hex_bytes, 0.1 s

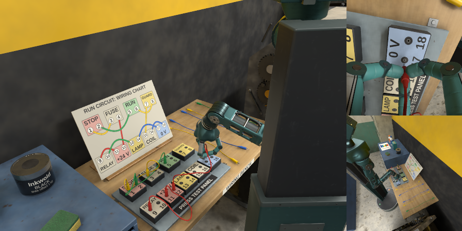R 109 682 885, 0 100 0, 48 0 -88, 6, tips 0 -11 136, 10 6 138, -10 6 137. Base. Camera 757, -2 48 87, 100 4 0

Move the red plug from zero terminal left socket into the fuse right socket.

8018007B9800800800DA6800800800800800800800800800800800800
